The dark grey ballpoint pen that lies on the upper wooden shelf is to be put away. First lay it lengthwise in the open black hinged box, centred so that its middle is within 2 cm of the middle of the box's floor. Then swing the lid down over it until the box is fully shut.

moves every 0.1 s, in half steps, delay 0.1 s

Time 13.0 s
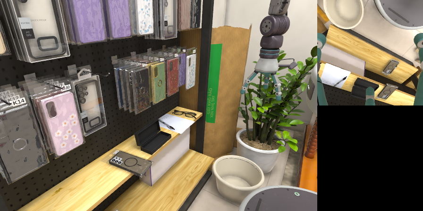C524 R594565427500600501440501420119t500431623i559534623m441534623e598452416

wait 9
R500500500500502500500t500501500i499500500m501500500
R494498507503510501500t500512500i490494500m510494500
R489496514505518502500
R486496517508526503500t500510499i491495499m509495499
R482496519509530505500t500506499i491495499m509495499
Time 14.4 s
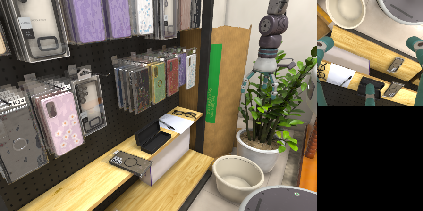C524 R592564429499600503433502426102t500442623i550529624m450529624e597452415

R481494522510534507500t500506500i490494500m510494500
R478494523510536507500t500505500i489494499m511494499
R476494524509538509500t500506500i489494495m511494495
R474494525509540509500t500507500i489494491m511494491
R472494526509542511500t500508499i489494490m511494490
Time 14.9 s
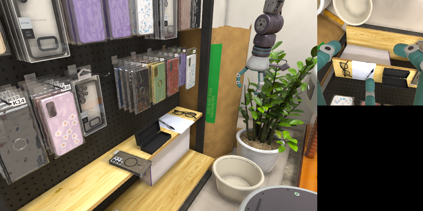C524 R586563435495599512412502452071t500452623i534520620m466520620e595451414

R470494526510542513500t500509496i490494493m510494493
R469492525509544516500t500509493i491495496m509495496
R468492525507546516500t500510491i492495498m508495498
R465492524507544516500t500511492i495497499m505497499
R465494524506544519500t500509495i495497500m505497500
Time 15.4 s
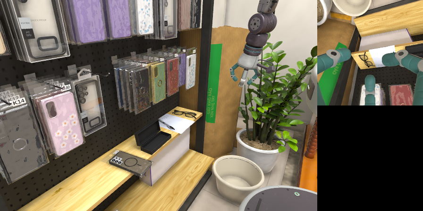C524 R578561442489597523401491490039t500467615i520511611m480511611e592451413

R465494524507544521500t500507498
R466492522505544522500t500506499
R465492520504542523500t500505500
R463494521504540523500t500503499i499499499m501499499
R465494520502538523500t500505498i495497497m505497497
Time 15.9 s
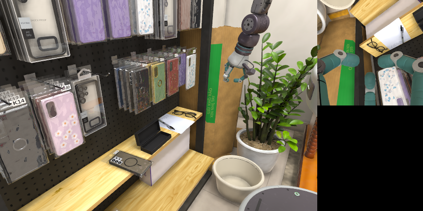C524 R567559449481592534410470531025t500478611i516509611m484509611e588453412

R465494520502538523500t500501500i498499499m502499499
R464494518500538524500t500504499i495497498m505497498
R462492517499538527500t500501501i503501501m497501501
R460492518500540529500i503502502m497502502
R460492518499540531500
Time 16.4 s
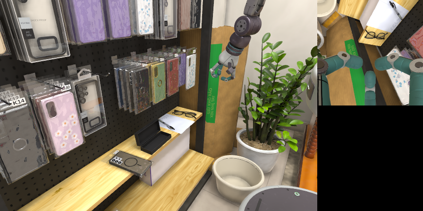C524 R558557454474588541432453557019t500482610i513508610m487508610e586454412

R457492517497540532500
R455492516496540535500
R455494516494540536500
R456494515494538536500
R456492515492536536500
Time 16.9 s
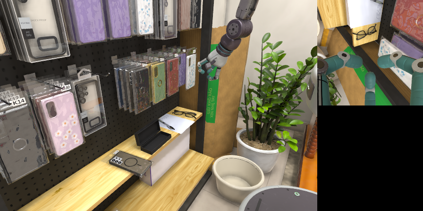C524 R546555459465580549474442577023t500482611i516509611m484509611e581457412

R456492513491534535500
R457492511491532535500
R458492510491530535500
R462494508491528533500
R464494507489524529500
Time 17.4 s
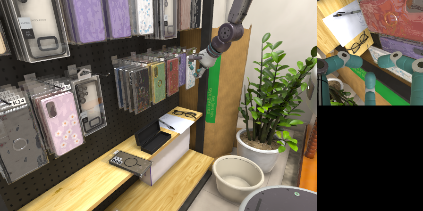C524 R535553462456572554516447583023t500482611i516509611m484509611e577461412

R468494508490522526500
R474496505491518524500
R477496504494514520500
R481496502494510516500
R490498502498506510500
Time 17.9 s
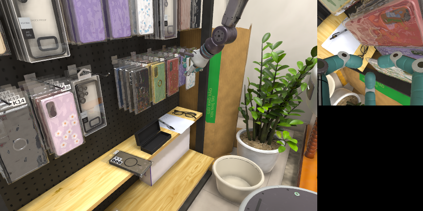C524 R526552464450566556541461582023t500482611i516509611m484509611e573464412

hold
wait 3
R502498499
R504498498
hold
hold
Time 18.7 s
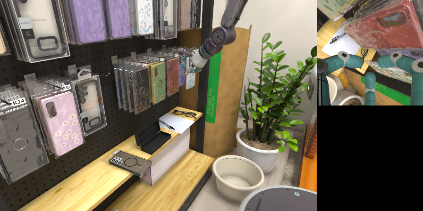C524 R526552464450565557543462582023t500482611i516509611m484509611e573464412

R503498501
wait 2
R502504499
R502512499e500514500
R501522502e502524499
R501530502e502532499
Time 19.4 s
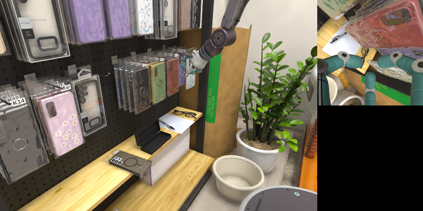C524 R526554464450565557543462582023t500482611i516509611m484509611e573467412

R502538499e500538500
R502546499e498546501
R502554499e497552503
R503548501e499548503
R503544501e500544500
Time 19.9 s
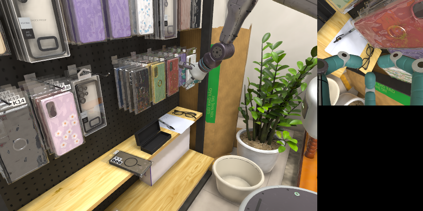C524 R526567464450565557543462582023t500482611i516509611m484509611e573479412

R502542499e500544500
R502542499e500544500
R502542499e500542500
R501540502e500542500
R500542500e500542500
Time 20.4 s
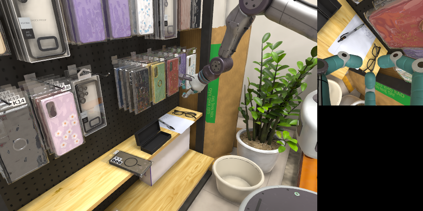C524 R526577464450565557543462582023t500482611i516509611m484509611e573488412

R502540499e500542500
R502538499e502538499
R503540501e500540500
R503540501e500540500
R502538499e502538499
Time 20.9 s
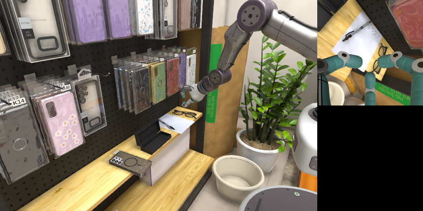C524 R526590464450565557543462582023t500482611i516509611m484509611e573502412

R500538500e502540499
R500540500e500542500
R502540499e500542500
R502542499e500542500
R503540501e500542500
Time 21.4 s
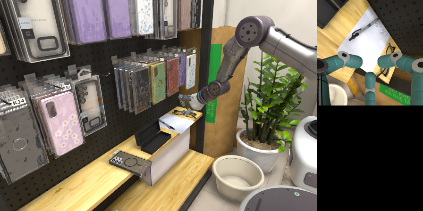C524 R526599464450565557543462582023t500482611i516509611m484509611e573511412

R501540502e500540500
R500540500e500540500
R502540499e500540500
R502538499e500540500
R502534499e502536499
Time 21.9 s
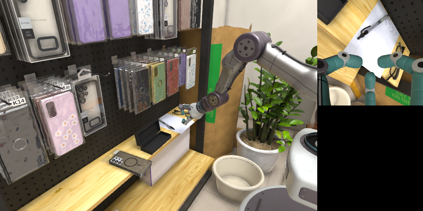C524 R526611464450565557543462582023t500482611i516509611m484509611e573522412

R500526500e505530496
R501514502e503520497
R501504502
hold
R502502499
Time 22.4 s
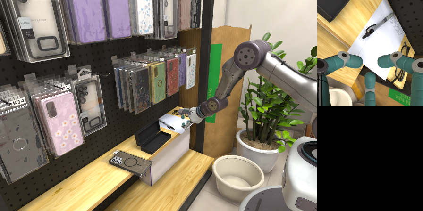C524 R526615464450565557543462582023t500482611i516509611m484509611e573528412

hold
hold
R483508521
R462516541
R450520555
R447520559
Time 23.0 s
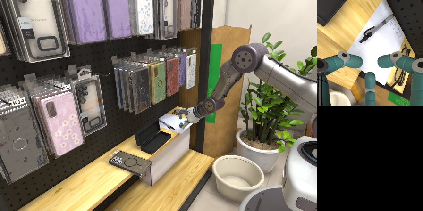C524 R521618470450565556543462582023t500482611i516509611m484509611e571535414

R447520557500500500500
R448518554
R456516548500500500500
R466512537
R480506520
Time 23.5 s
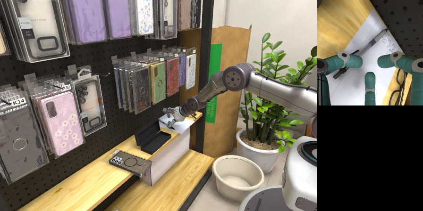C524 R509622483450566556542462582023t500482611i516509611m484509611e568549418

hold
R500498500
hold
R501500502500500500500
R495508504497500499500
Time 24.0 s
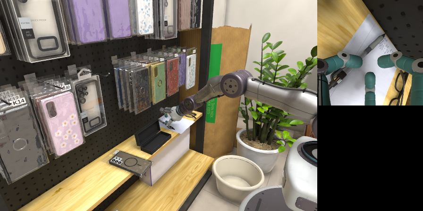C524 R506623486450566556542462582023t500482611i516509611m484509611e567554418

R493516508497500497500
R489518509
R491518509497500499500
R494516505
R497512503
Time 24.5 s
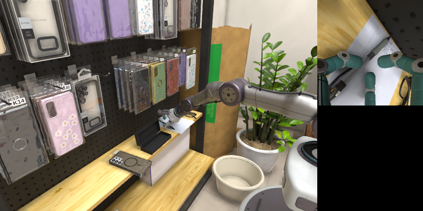C524 R504628488451568554542464583023t500482611i516509611m484509611e566563419

R499508503
R499506503
hold
hold
Rt500505500i495497500m504497500
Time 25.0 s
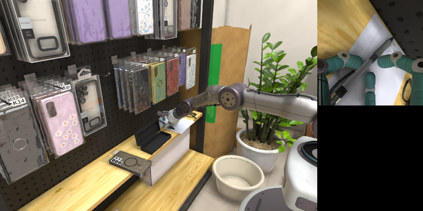C524 R503629488451568554542464583023t500482611i516509611m484509611e566566419

hold
Rt500505500m504497500
Rt500504501i495497500m505497500
Ri495497500m505497500
Rt500499500i495497500m501500500
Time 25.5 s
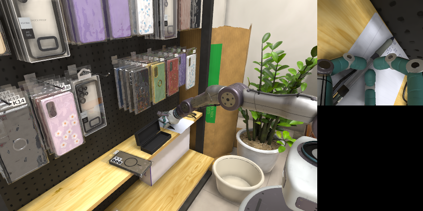C524 R503629488451568554542464583010t500488612i509505612m489506613e566566419

Ri495497500
Ri495497500
Ri495497499m500500499
Ri494497501
Rt500502499i498499498m503498498
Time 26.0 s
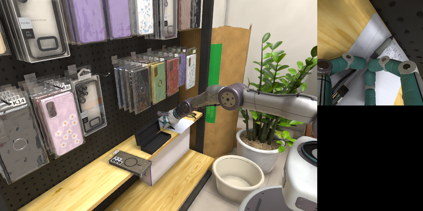C524 R503629488451568554542464583006t500487611i503502613m490506611e566566419

R502502499t500504498i495497495m506497497
Rt500504498m506496496
Rt500505497i496497495
Rm507496495
Rt500506496i497498497m508495494
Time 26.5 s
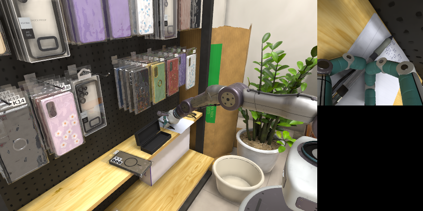C524 R503629488451568554542464583003t500487611i500500608m490506611e566566419

Ri498499499m509495494
hold
R502504499
hold
Ri499499500
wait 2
R502502499t500507496i499500501m509494493
hold
R502498499
R502496499
R502494499t500507495i500500502m509493493
R502488495m509493492
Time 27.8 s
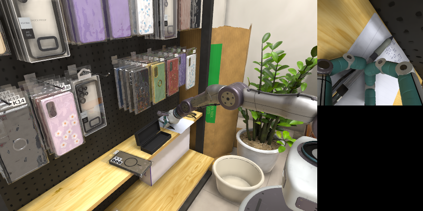C524 R503629488451568554542464583004t500487612i499499608m490506612e566565419

R504480485496502502500i497498497m509494493
R506472475493504503500t500507496i495497496
R506464464490506507500i495497496m508496496
R506460456488508508500t500503502i503502502m503498501
R510464443484512509500t500504501
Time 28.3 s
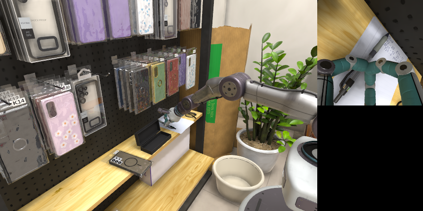C524 R504624483451569553545468584000t500490610i499500609m492505610e566554417

R512472433481514511500t500505500m504498500
R513484426478514510500t500506499m505497499
R516494423478514510500t500503498i497498498m504498497
R511498447485510507500t500503497i496498497m504497496
Rt500504497
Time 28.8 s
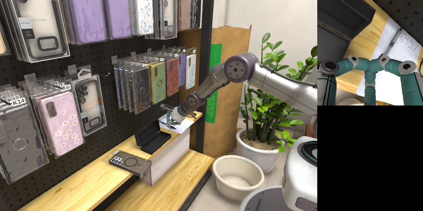C524 R508618463450573546558488581000t500493613i503502612m494504612e566535410

hold
hold
R501502517505496498500t500501498i499499498m502499498
R500508544512490492500t500496499i505503499m497502499
R499512566518484486500t500490500i511506500m492505499
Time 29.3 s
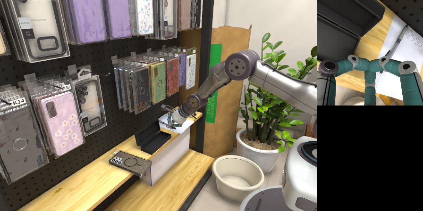C524 R508618464450573546558488581000t500493612i503502611m493504612e566536410

R499512575521482484500t500490500i512507501m491505500
R501512570519482485500
R500510559516486486500
R501506541512490492500
R502502519
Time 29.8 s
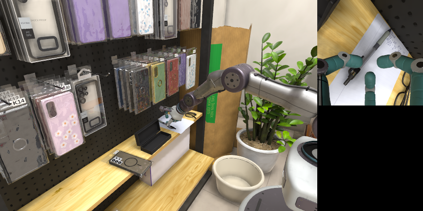C524 R507621481453572551542468585023t500482612i515509612m485509611e567549417

hold
R503498501500500500500
hold
hold
R497506503
R491518509
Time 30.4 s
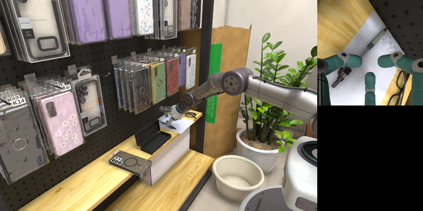C524 R507622484453572552540465585024t500481612i516509612m484509611e567552418

R488524512
R489526514
R491520510
R494514507
R497510503
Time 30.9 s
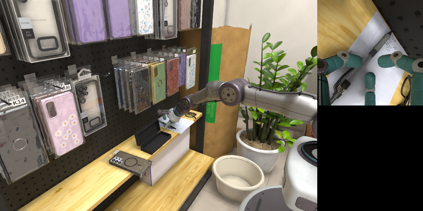C524 R504628487453572552540465585024t500481612i516509612m484509611e566564419

R499508503
R501504502
hold
Rt500502500i498499500m501499500
Rt500506500i495497500m505497500
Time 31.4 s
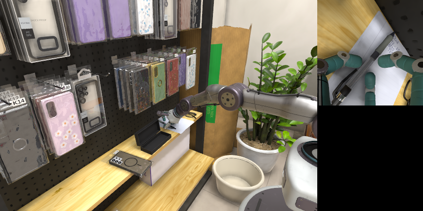C524 R504630487453572552540465585023t500482612i516509612m484509611e566566419

R500500500
Rt500505500i495497500m505497500
Rt500504499i495497499m505497499
Rt500504499i495497499m505497499
Rt500499499i495497499m501500499
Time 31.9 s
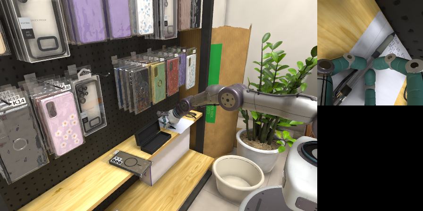C524 R504630487453572552540465585010t500488612i509505611m489506612e566567419

Ri496497500
Ri496498500
Ri496498500
Ri495497501
Rt500502499i498499498m502499498
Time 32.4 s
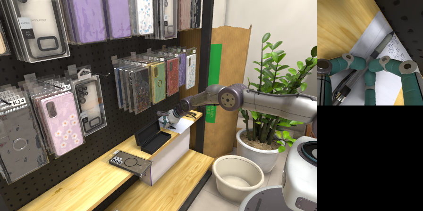C524 R504629487453572552540465585006t500487611i503502612m490506611e566566419

Rt500504498i496498495m505497497
hold
Rm506497496
Rt500505497i498499498m507496495
R502502499i497499498
